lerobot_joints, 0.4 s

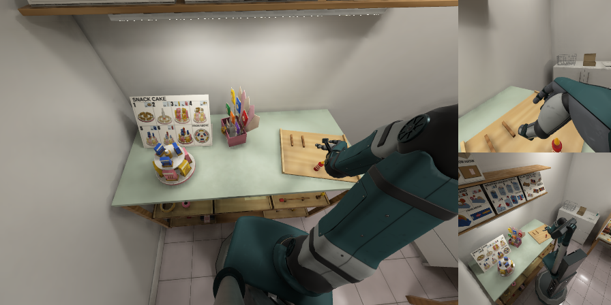R joints 15 20 138 -40 58, 574 -102 190, 67 34 -65, 53 -84 10, 35, tips 15 12 125, 15 81 125, 7 44 74. Torso joints 671. Base. Head 18 56. Camera 8 195 771, 53 17 -83, 31 -95 0
{"j1.pos": 15.2, "j2.pos": 20.3, "j3.pos": 137.9, "j4.pos": -40.5, "j5.pos": 57.9, "grip.pos": 37, "thumb_x.pos": 15.2, "thumb_y.pos": 12.3, "thumb_z.pos": 124.7, "index_x.pos": 14.8, "index_y.pos": 81.3, "index_z.pos": 125.2, "middle_x.pos": 6.6, "middle_y.pos": 43.6, "middle_z.pos": 74.3, "t1.pos": 671.4, "forward.pos": 0.0, "left.pos": 0.0, "turn_left.pos": 0.0, "pan.pos": 18.1, "tilt.pos": 55.8}

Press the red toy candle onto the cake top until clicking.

{"j1.pos": 21.5, "j2.pos": 28.2, "j3.pos": 140.3, "j4.pos": -51.1, "j5.pos": 65.5, "grip.pos": 37, "thumb_x.pos": 15.4, "thumb_y.pos": 12.6, "thumb_z.pos": 124.7, "index_x.pos": 14.8, "index_y.pos": 81.4, "index_z.pos": 125.2, "middle_x.pos": 6.6, "middle_y.pos": 43.6, "middle_z.pos": 74.4, "t1.pos": 671.4, "forward.pos": 0.1, "left.pos": 0.0, "turn_left.pos": 0.0, "pan.pos": 18.0, "tilt.pos": 55.7}
